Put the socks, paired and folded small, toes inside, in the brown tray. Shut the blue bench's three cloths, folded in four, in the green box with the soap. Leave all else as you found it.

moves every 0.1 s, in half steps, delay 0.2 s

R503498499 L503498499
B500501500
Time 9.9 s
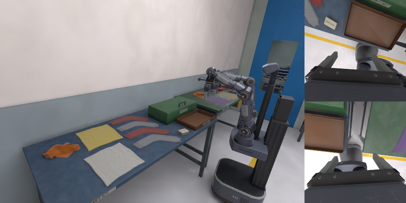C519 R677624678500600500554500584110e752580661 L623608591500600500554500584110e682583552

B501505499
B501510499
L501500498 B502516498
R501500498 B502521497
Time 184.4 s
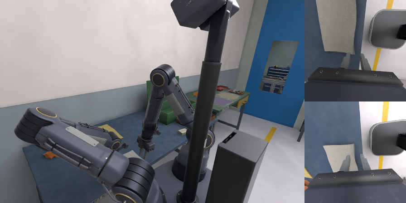C519 R491668459488599508567514428031e510536430 L451668417493599513569514429030e413566361

R494498511501480498503 L480480495499500497500
R490500516501474498500 L472472495499500496500
R490500518503470499500 L469468491500502494500
R488498521503466499500 L465464492500502494500
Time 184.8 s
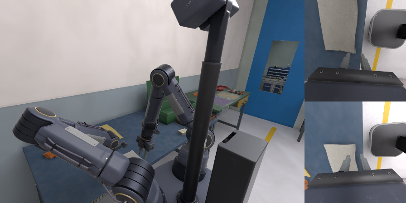C519 R490668460488599507572514432031e510537431 L449666417494599512569513429030e414565358

R488498523503462499500 L463462491500500494500
R486498523501460498500 L461462491500500494500
R488500521501460498503 L461462491500500494500
R488500521501460498500 L458460492503500492500e507498450
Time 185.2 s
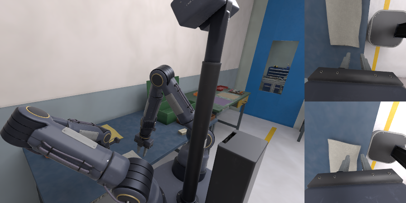C519 R488668464488599506585514449034e510538435 L443660416498599512569511428030e416560347

R489498519501460498500 L458460492503500492500
R490498518503462499500 L461462491500500494500
R493498514502462501500 L463464491500500494500
R495500513500464500500 L464464494502500494500
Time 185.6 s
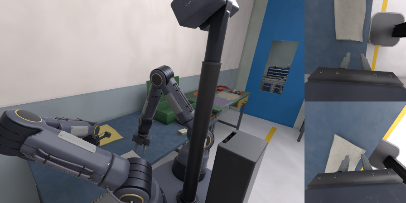C519 R485668469488599503597512479037e510539440 L433651414504599514569507428030e418559337

R496502511498464499503 L464464494505500493503
R495506509500464500500 L464464494505500493500
R495508509500462500504 L462462493505500493500
R497510509500460500500 L460462492503500492500
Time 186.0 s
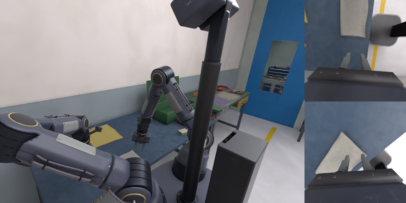C519 R483669472488599500599512505037e511540445 L425644412508599515569505428030e420558331

R497512509499460502500 L460462494503500491500
R497514509499460502500 L461462495505500491500
R497514509500462500500 L464462494505500491500e495516485
R498514506500466500500 L466464494505500491500
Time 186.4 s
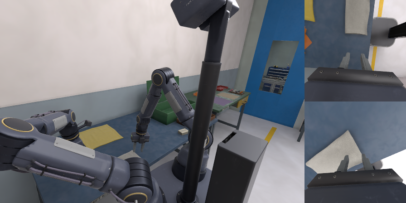C519 R482671473488599496594512533041e512542451 L416636411514597518570503428033e420559326

R498514506500468500503 L468468495505500491503
R500514506499470502500 L470472496505500493500
R501512504499474502500 L476474496504498495505
R501510503500478500500 L480478497504498495500
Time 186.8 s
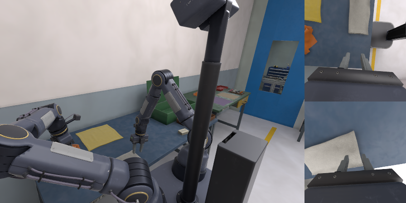C519 R481674475490599493582512556041e512545457 L408629410521595521570501428033e420561324

R501506503500484500500 L486482497503500497500
L492490497
R502500501
R501500498500498500500
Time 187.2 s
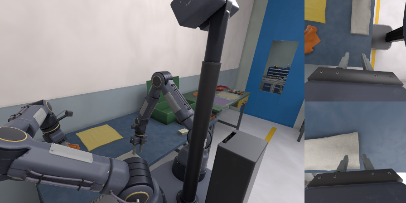C519 R480676476491599491572513568044e512547460 L404625410524594524570500429038e419563323

hold
hold
R502508501
R500520500
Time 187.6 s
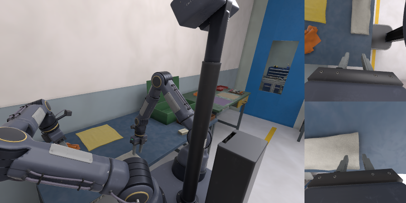C519 R480677476491599491571513569044e512548460 L403624409524594524570500428038e419563323

R500526500
R500524500
R500518500
R501512498
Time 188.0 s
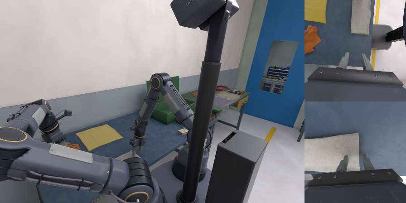C519 R480680476491599491571513569044e510550462 L403624409524594524570500429038e419563323

R502508501
R502508501501500503496
R501506498499500502500
R499502496497500501491
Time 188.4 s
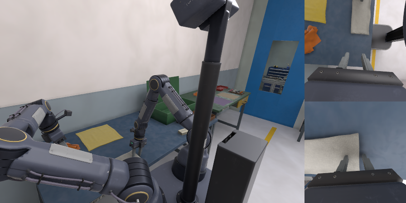C519 R480683476491599491571513569044e509552463 L403624409524594524570500429038e419563323

R498504495497500503500
R497502497497502503495 L502498501
R498502495496500505500
R498502495496500505495
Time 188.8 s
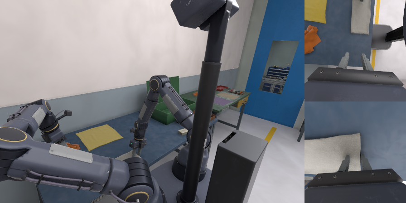C519 R479684476490599490571514569035e510553464 L403625409524594524570500429038e419563323

R498502495496500505500
R498502495496500505495
R496502492494500506500
R498502495494500506495
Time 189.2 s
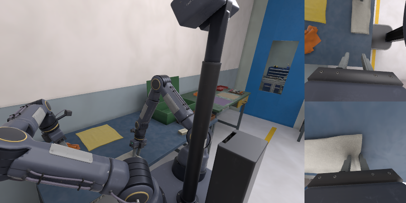C519 R479684475487598488571518568025e512553467 L403624410524594524570500429038e419563323

R496502492
R498502495497500503495
R496504492
hold
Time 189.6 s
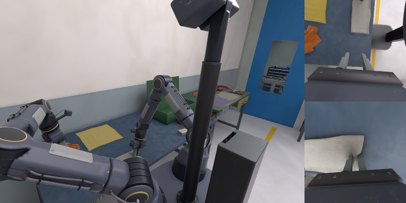C519 R477684474483597484570523568015e514554470 L403624410524594524570500429038e419563323

R499504496
R501504498500500500494
R501504498500500500494
hold
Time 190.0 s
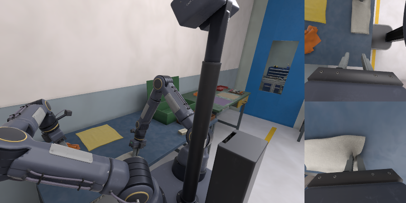C519 R477684473483597483570524567011e514554471 L403624409524594524570500429038e419563323

hold
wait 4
R503492497503500499500
R499478496504500495500
R496462492506500494500
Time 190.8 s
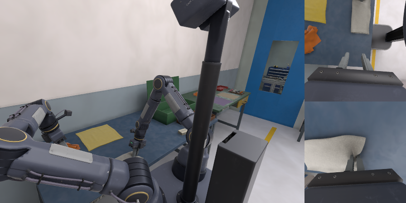C519 R476683473482597483570524567008e515554471 L403624409524594524570500429038e419563323

R494450494506500494500
R494444492506500494500e494460439
R493442491506500494500e493462436
R489438488506500494500e497462435
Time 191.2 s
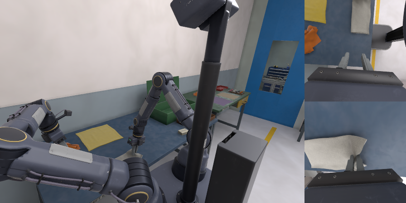C519 R475675472486598487571519568007e513548463 L403624409524594524570500429038e419563323

R486434487506500494500e503464437
R481426481509500493500e509464433
R480424478509500493500e512468434
R478422478507500492500e513472439
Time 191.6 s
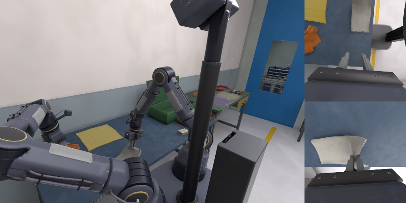C519 R472662469491599491571513569007e513540450 L403624409524594524570500428038e419562323

R479428480506500494500e510480448
R481438483505500493500
R486452487504500495500
R494472494
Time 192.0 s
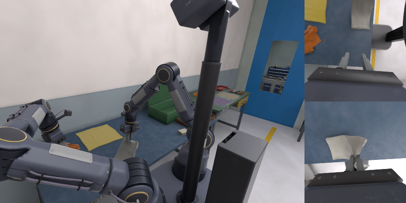C519 R467647465495600497572506569007e517534437 L403624409524594524570500428038e419563323

hold
hold
hold
R503500499
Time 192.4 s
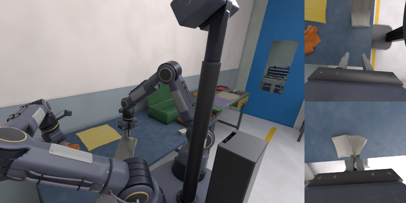C519 R466642464497600498572504569007e518532433 L403624410524594524570500429038e419563323

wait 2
R501478498503500499500 L506496502
R498454495503500497500 L508494503
R496432494503500497500 L512490502499500502500
R495426496503500497500 L514490503
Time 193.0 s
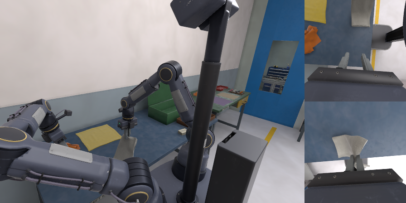C519 R465639463498600498572503569007e518532433 L403624410524594524570500429038e419562323

R496420499504500495500 L514488503497500501500
R496420499504500495500 L514488503497500501500
R497420501504500495500 L513486505497500503500
R499424502503500497500 L515486505
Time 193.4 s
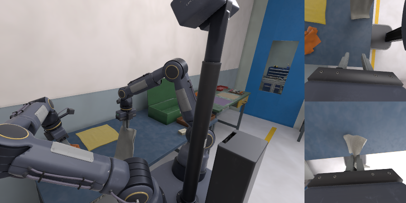C519 R464624463501600501572499569007e524528429 L406622410523595523570500428038e420561324

R504426508505500498500 L516486503
R509426516505500498500 L518486504499500502500
R520428528507500498500e518494496 L516486503497500503500
R527428537507500498500 L515486505497500503500
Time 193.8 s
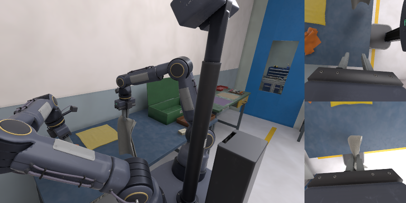C519 R463608464502600504572496569007e529526428 L408620411522595522570500429038e421558324

R535432544507500498500 L516486503
R540436550507500498500 L516486503499500502500
R542448551507500498500 L516488503497500503500
R542460551506500500500 L513488505
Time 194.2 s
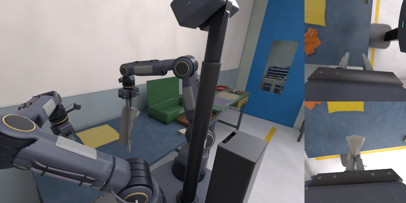C519 R469594472503600508572492569007e534524428 L411617412520596520570500429038e423556325

R542474551504500499500 L511490504
R543482553505500498500 L512490502499500502500
R547486554505500498500 L510492501
R551486560 L508494501
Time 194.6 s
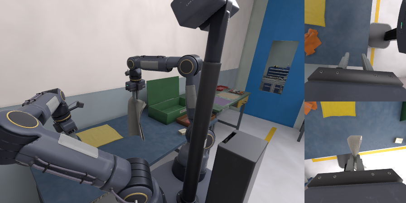C519 R477586482504599512572489569007e540523431 L413615413519596519570500429038e424554326

R556488564504500499500 L506496500
R557488567
R559488567505502498500
R559490567
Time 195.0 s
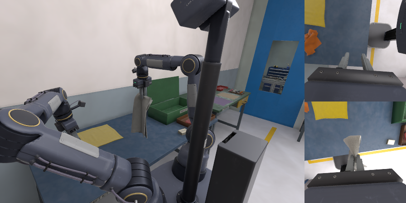C519 R487584495505599514571487569007e544523435 L414614413519596519570501429038e425553327

R559492567504500499500e505502517
R557492567504500499500
R553492561
R552492558503500499500
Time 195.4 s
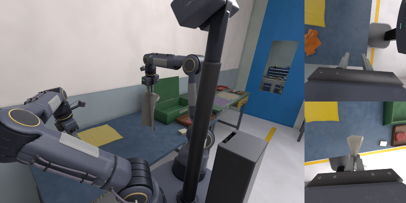C519 R499582509505598517572485568007e547523439 L414614413519596519570500429038e425553327

R548494551503500499500
R542496544
R535496538
R528498529503500499500
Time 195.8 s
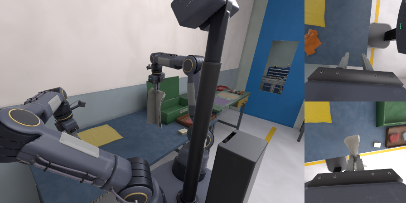C519 R509581520506598518572483568007e548524443 L414615413519596519570500429038e425553327

R517498517
hold
hold
hold
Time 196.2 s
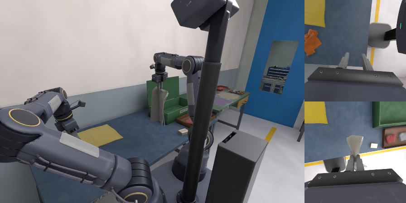C519 R514581526506598518572483568007e548525446 L414614413519596519570500429038e425553327

hold
hold
hold
hold
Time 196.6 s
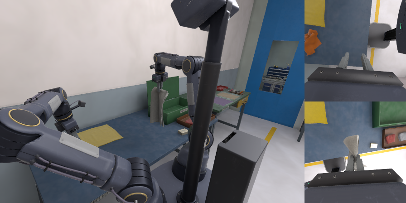C519 R514581526507598519572482568007e548525446 L414614413519596519570500429038e425553327

hold
hold
hold
hold
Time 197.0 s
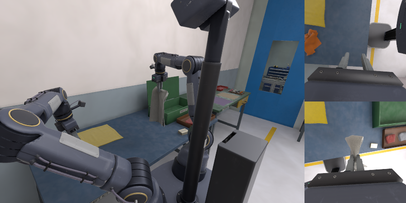C519 R513581526507598519572482568007e548525446 L414614413519596519570500429038e425553327

hold
hold
hold
hold
